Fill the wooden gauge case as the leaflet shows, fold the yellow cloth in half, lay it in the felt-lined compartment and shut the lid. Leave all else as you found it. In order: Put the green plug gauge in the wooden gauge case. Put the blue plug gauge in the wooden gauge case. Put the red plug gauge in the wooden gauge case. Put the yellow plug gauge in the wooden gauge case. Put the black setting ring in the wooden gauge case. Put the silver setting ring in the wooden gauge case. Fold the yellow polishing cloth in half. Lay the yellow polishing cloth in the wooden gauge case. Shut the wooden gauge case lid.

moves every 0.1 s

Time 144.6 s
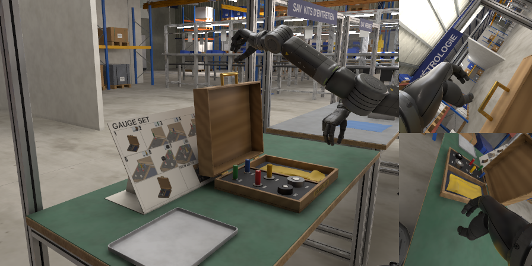C513 R638588593499600499413499452034t515522624i523571625m506572625r490540566l479539560e693546677 L531499574440559554510572432035t515478624i524428625m506428625r490460566l479461559e617528497

hold
hold
hold
L503500501t500501500i500499500m500499500
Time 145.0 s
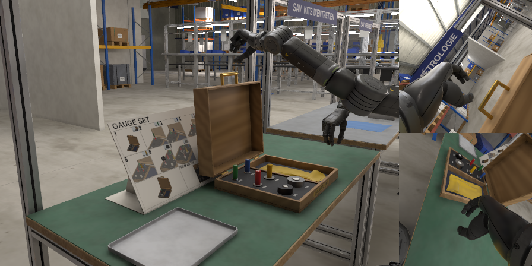C513 R637589593500600500413500452034t515522624i523571625m506572625r490540566l479539560e693546677 L531500573440559554511573432035t515478624i524428625m506428625r490460566l479461559e617528497

L505512501498499502500
L505525500497499503500
L503530500497499502500
L500523501498499501500
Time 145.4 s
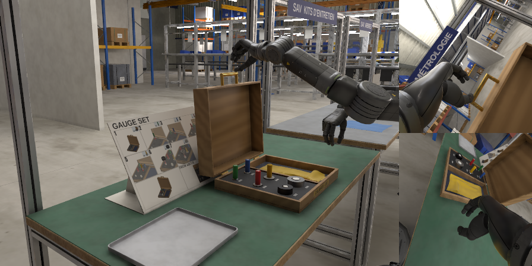C513 R638589593500600500413499452034t515522624i523571625m506572625r490540566l479539560e693546677 L531510573437559551510570430036t515479624i524427625m506427625r490460566l479461559e618533492

L500513503
hold
hold
hold
